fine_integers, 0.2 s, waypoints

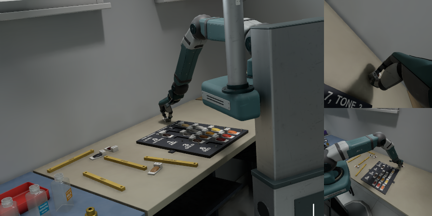R 776 100 23, 24 -12 -96, 93 33 19, 8, tips 16 31 124, 15 62 125, 7 45 64. Base. Camera -978 708 582, 92 -31 -26, -34 -93 -11
77595,9972,2297,16771,23260,607,796,1623,3050,12403,1529,6211,12531,658,4482,6445,0,0,0

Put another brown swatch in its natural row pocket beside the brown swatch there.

77515,10119,2137,14386,23367,-160,0,1568,3642,12259,1637,5443,12332,654,4485,6435,-16,0,1
